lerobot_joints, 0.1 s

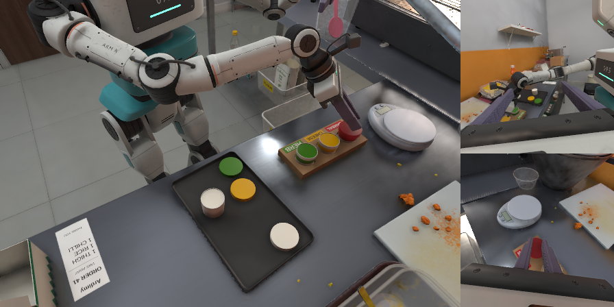R joints 80 -10 -69 54 -131 65 29, 661 162 78, 56 35 -75, 53 -85 0, 24. L joints 25 55 12 113 -50 75 -37, 407 201 292, 22 -97 -12, -98 -22 3, 128. Torso joints 353. Base. Camera 804 -455 580, -44 48 -76, 73 69 1
{"right_j1.pos": 80.0, "right_j2.pos": -9.6, "right_j3.pos": -68.9, "right_j4.pos": 53.7, "right_j5.pos": -131.2, "right_j6.pos": 65.4, "right_j7.pos": 29.2, "right_grip.pos": 19, "left_j1.pos": 24.9, "left_j2.pos": 54.7, "left_j3.pos": 11.7, "left_j4.pos": 112.6, "left_j5.pos": -49.6, "left_j6.pos": 75.1, "left_j7.pos": -36.8, "left_grip.pos": 100, "t1.pos": 353.2, "forward.pos": 0.0, "left.pos": 0.0, "turn_left.pos": 0.0}

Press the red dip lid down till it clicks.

{"right_j1.pos": 78.9, "right_j2.pos": -9.3, "right_j3.pos": -69.6, "right_j4.pos": 53.8, "right_j5.pos": -131.8, "right_j6.pos": 64.4, "right_j7.pos": 29.5, "right_grip.pos": 19, "left_j1.pos": 25.0, "left_j2.pos": 54.7, "left_j3.pos": 11.6, "left_j4.pos": 112.6, "left_j5.pos": -49.6, "left_j6.pos": 75.1, "left_j7.pos": -36.8, "left_grip.pos": 100, "t1.pos": 353.2, "forward.pos": 0.2, "left.pos": 0.0, "turn_left.pos": 0.0}
